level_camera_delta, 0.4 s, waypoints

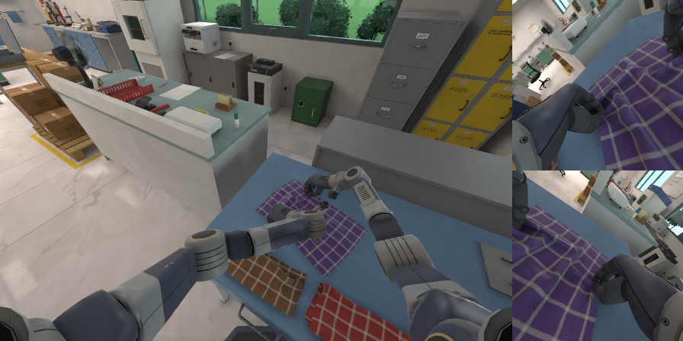R 248 678 539, -11 99 6, -70 -12 70, 0, tips 17 45 122, 21 58 125, 4 56 124, -12 53 121, -27 55 110. L 97 677 404, -5 99 12, 60 13 -79, 0, tips 18 -47 121, 22 -59 127, 4 -51 123, -13 -49 122, -28 -51 109. Base. Head 0 44. Camera 1492, 0 70 72, 100 0 0

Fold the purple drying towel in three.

R501484500500500500500t503529483i499479491m501491496r500499500l500499500 L499486498499500500500t502473484i497527488m501504497r500501500l500500500 B500500500
